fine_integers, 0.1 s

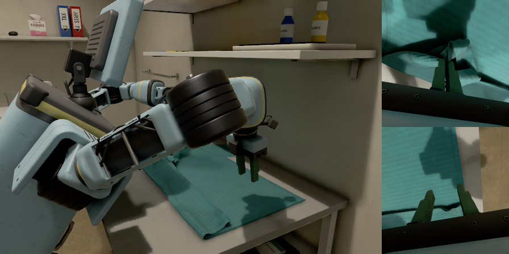R 541 -285 905, 17 1 -98, 0 -100 -1, 42. L 513 187 860, -16 -3 -99, 20 -98 -1, 4. Base. Camera 55 -799 1236, 48 83 -27, 86 -50 0
54113,-28468,90472,-31204,-55,-2715,4249,51264,18724,85956,31062,3086,-2525,381,0,0,0

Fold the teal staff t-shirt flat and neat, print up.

54117,-28465,90463,-31204,-56,-2711,4249,52248,18812,86076,31155,1595,-2879,610,1,2,0
